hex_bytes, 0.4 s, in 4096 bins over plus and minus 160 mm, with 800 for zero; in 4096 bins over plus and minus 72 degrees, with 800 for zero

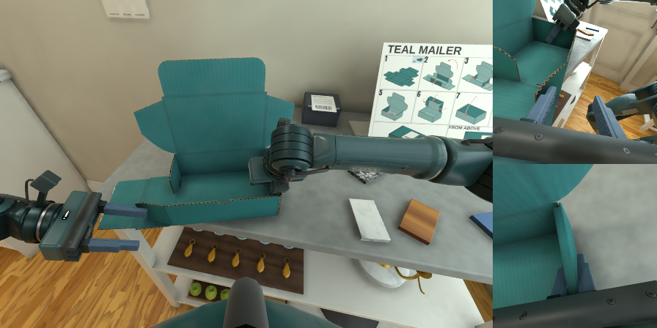R 57 383 363, -5 86 50, 99 -1 12, 9. L -207 359 219, 93 34 12, 13 1 -99, 58. Base. Head 0 42. Camera 406, 0 67 74, 100 0 0

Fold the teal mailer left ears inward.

800800800800800800FFF9006F6ABB80080080078C800800800800800
